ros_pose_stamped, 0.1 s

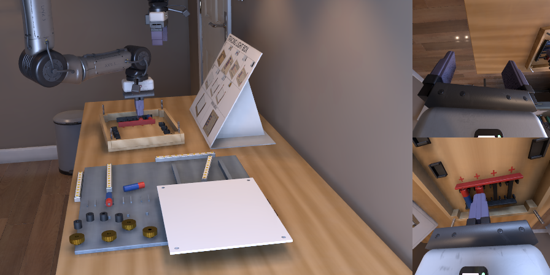R 204 80 50, 1 0 -100, -94 -34 -1, 0. L 223 405 230, 0 0 -100, 0 -100 0, 94. Base. Camera 595 -1625 521, -10 95 -31, 100 9 -3
right_pose: {position: {x: 0.2042, y: 0.0795, z: 0.0500}, orientation: {x: -0.819, y: 0.574, z: -0.002, w: 0.002}}
right_gripper: {position: 0.0000}
left_pose: {position: {x: 0.2228, y: 0.4055, z: 0.2300}, orientation: {x: -1.000, y: -0.002, z: 0.000, w: 0.002}}
left_gripper: {position: 0.0940}
base: {forward: 0.0000, left: 0.0000, turn_left: 0.000}

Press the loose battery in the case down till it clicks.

right_pose: {position: {x: 0.2042, y: 0.0794, z: 0.0376}, orientation: {x: -0.819, y: 0.574, z: -0.002, w: 0.002}}
base: {forward: 0.0000, left: 0.0001, turn_left: 0.000}
